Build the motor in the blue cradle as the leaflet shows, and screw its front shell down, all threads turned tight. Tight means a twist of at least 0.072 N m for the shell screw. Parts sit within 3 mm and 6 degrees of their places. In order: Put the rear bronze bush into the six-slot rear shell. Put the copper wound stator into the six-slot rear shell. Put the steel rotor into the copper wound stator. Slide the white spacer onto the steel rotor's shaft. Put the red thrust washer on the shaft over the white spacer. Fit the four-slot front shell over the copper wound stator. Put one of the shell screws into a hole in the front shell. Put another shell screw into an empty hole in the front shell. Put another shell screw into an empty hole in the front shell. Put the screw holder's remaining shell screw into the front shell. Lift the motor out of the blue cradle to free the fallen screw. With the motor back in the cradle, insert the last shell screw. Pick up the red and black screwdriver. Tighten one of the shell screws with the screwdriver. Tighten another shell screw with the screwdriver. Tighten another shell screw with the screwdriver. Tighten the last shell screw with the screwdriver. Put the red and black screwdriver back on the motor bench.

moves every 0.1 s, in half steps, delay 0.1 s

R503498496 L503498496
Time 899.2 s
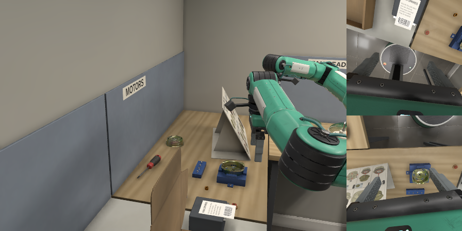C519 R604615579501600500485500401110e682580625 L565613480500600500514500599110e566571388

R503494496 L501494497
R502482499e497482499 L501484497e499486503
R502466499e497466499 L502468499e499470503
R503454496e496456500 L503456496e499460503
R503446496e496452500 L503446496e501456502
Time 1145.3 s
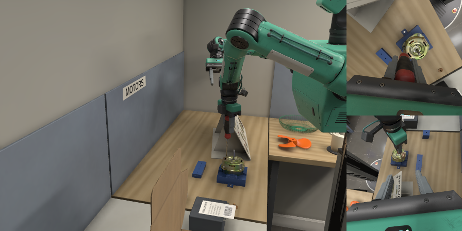C519 R556593624500574433400500501050e635562708 L563634578506600501544499410029e556522504

hold
hold
hold
L503504497500550500500
L503504495499600498500
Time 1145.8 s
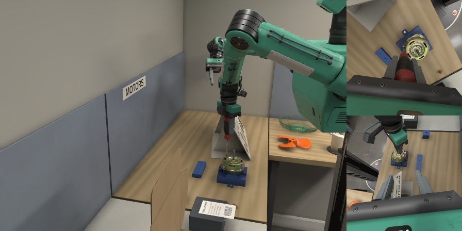C519 R556593624500574433400500501050e635562708 L563635578506600501540499408029e556522504

L502504493499618498500
L500504494501618497500e485538492
L500504494499620498500
L501504496499620498500
L501504496499620498500
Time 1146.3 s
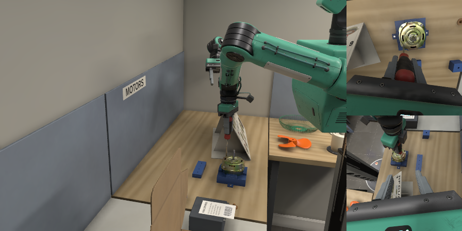C519 R556593624500574433400500501050e635562708 L563635577504600494429499430029e552532501

L501504496499620498500
L501504497499618498500e493522498
L499504498499618498500
L499504498499620498500
L499504498501620497500e494520494
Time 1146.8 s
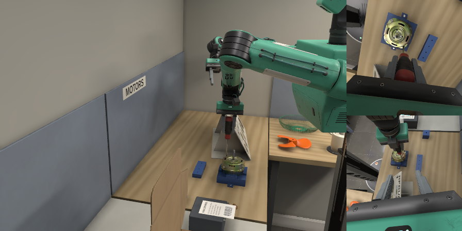C519 R556593624500574433400500501050e635562708 L562635577498600492402499522029e551536500

L500504500501620497500
L502504499499618498500
L503504501499618498500
L502504499499620496500e495514483
L504504499499620496500
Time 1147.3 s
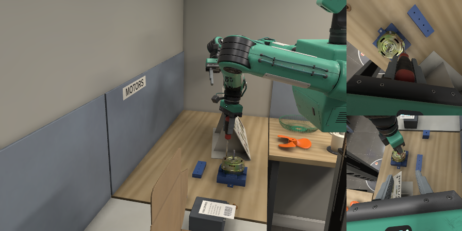C519 R556593624500574433400500501050e635561708 L562635577493600497476501597029e549539497

L504506499499620498500
L504506499499620498500
L504506499499620498500e495518483
L506506498499620498500
L506504498499610498500
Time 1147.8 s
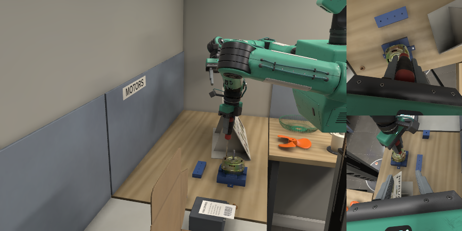C519 R556593624500574433400500501050e635562708 L562635578496600504577501564029e548542492

L504498499499562498500
L503492497499504498500
L503490497500448500500
L503492497500408500500e504482511
L501496497501390502500
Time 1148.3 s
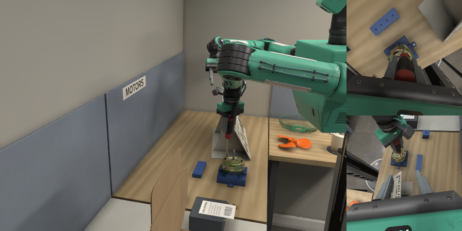C519 R556593624500574433400500501050e636562708 L562634578497600504577500564029e548542492

L499498498501386502500
L499500496503386501500
L500498494503386501500e505486515
L501498496501388502500
L503496497501388502500
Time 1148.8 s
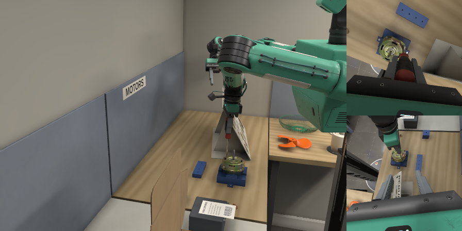C519 R556593624500574433400500501050e635561708 L562634577494600499491501600029e549539495

L503498497501386502500
L503498495502386499500e504490513
L503498495503386501500
L505498496501386502500
L505498496501388502500
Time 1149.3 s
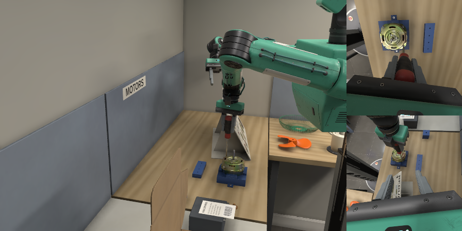C519 R556593624500574433400500501050e635561708 L562634577497600493408500539029e551535499

L503496497501388502500e507484508
L504498499501386502500
L504498499501386502500
L506498498503388501500
L504498499503388501500e508478506
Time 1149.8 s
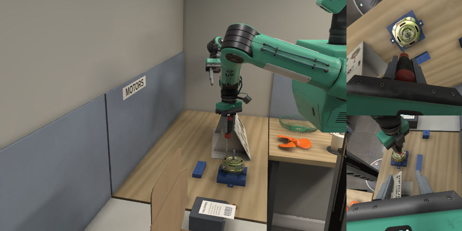C519 R556593624500574433400500501050e635562708 L563634577504600494422499438029e552531501

L504498499500386500500
L504496501500386500500
L504496501501386502500
L502498499501396502500e518466517
L501506497500436500500
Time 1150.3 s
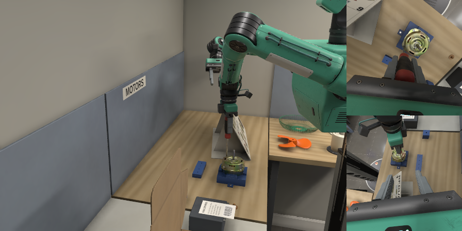C519 R556593624500574433400500501050e636561708 L563634577506600500526499403029e556521504

L503512497500480500500
hold
hold
L501504497
hold
L503504497500510500500
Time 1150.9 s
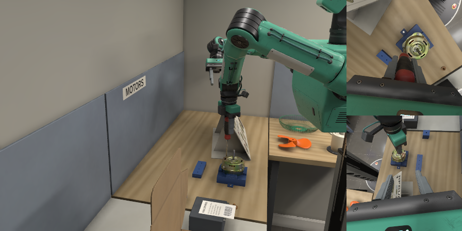C519 R556593624500574433400500501050e635561708 L563635577506600501535499406029e557521505

L503504495500550500500
L503504495499594498500
L501504496499616498500
L500504494499620498500
L500504494499618498500e486538494
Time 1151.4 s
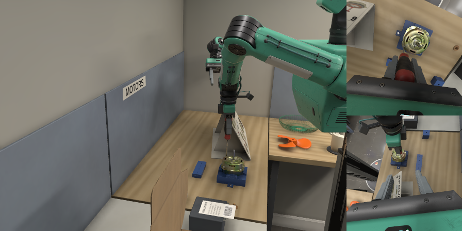C519 R556593624500574433400500501050e635561708 L563635577506600497477498403029e554527502

L501504496499620498500
L501506496499620498500e491528499
L499506496499620498500
L499506498499620498500
L499506498499620498500
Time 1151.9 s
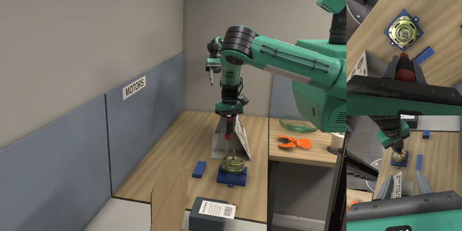C519 R556593624500574433400500501050e635562708 L562635577500600492401499488029e551534501

L499506498501618497500e493520492
L499506498501618497500
L502506499499620498500
L503506501499620498500
L502506499499620496500e494518487
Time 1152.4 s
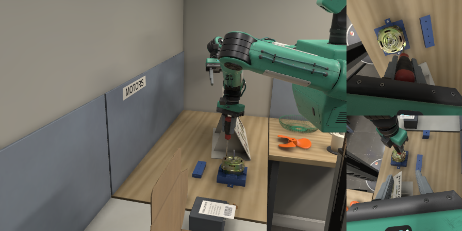C519 R556593624500574433400500501050e635561708 L562635577494600495436500577029e550537499

L502506499499620496500
L504506499499620498500
L506506498499620498500
L506506498499620496500e494518481
L506506498499620496500
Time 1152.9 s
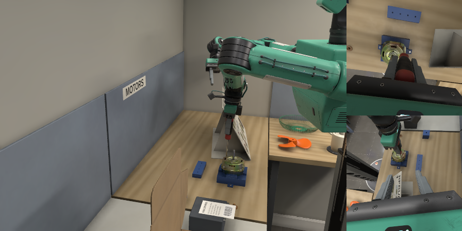C519 R556593624500574433400500501050e635562708 L562635578494600503551501586029e549541493

L506506498499618498500
L506504498499610498500
L506498498499562498500
L504492499499506498500
L503490497499448498500e502488508
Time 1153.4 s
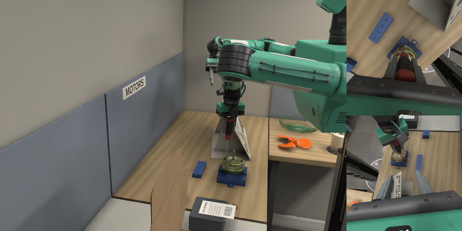C519 R556593624500574433400500501050e635562708 L562635578498600506598501522029e548544490

L501494497502408499500e504482511
L501498497501390502500
L501498496501386502500
L499498496501386502500
L499498496503386501500e506486519
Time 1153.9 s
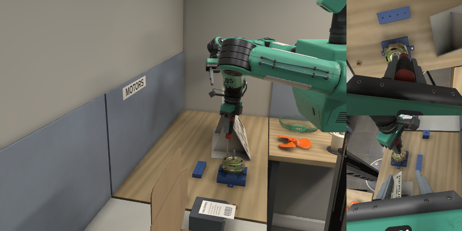C519 R556593624500574433400500501050e636561708 L562634578495600502552501585029e549540493

L501498496503386501500
L503496495500388500500
L503498495500388500500e505488515
L503498495501386502500
L503498497501386502500
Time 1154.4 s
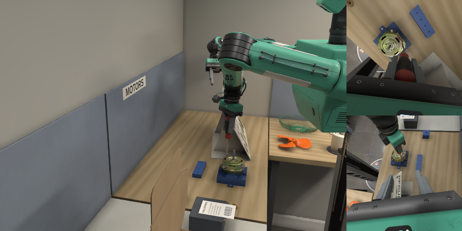C519 R556593624500574433400500501050e635561708 L562634577495600496450501587029e550536498

L503498497501386502500
L505498496501388502500e506488511
L505498496501388502500
L503496497501386502500
L504496499503386501500e506482506
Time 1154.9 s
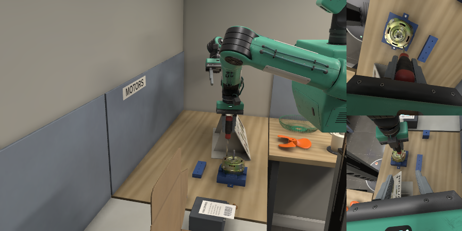C519 R556593624500574433400500501050e635562708 L562634577500600492400500497029e552533501

L504498499503388501500
L504498499501388502500
L506498500500386500500
L504498501500386500500e514470512
L504498499501388502500
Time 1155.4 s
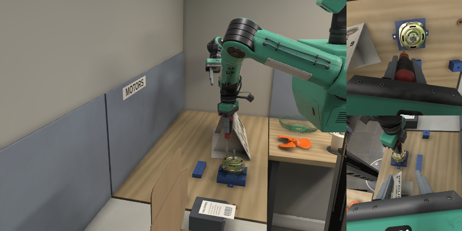C519 R556593624500574433400500501050e635561708 L563634577506600496455499411029e554527502

L502498499501396502500
L502504499500436500500
L503510497
L501508497
L503504497
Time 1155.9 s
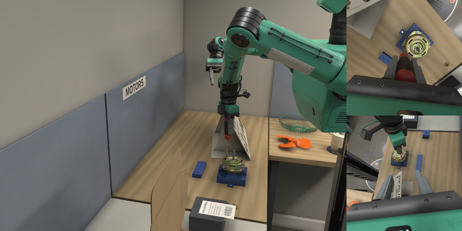C519 R556593624500574433400500501050e635561708 L563635577506600500525499403029e557520505

hold
hold
L503504497500538500500
L503506495499574498500
L501506496499586498500
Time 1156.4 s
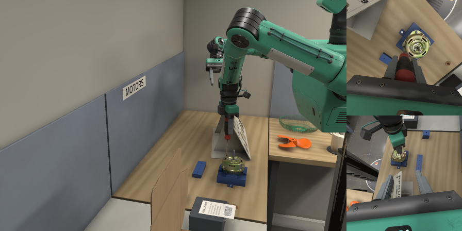C519 R556593624500574433400500501050e635561708 L563635577506600499514499401029e557521505

L501506496499588498500
L503506495499588498500
L503506495502588499500
L501506496501588497500
L501506496499588498500
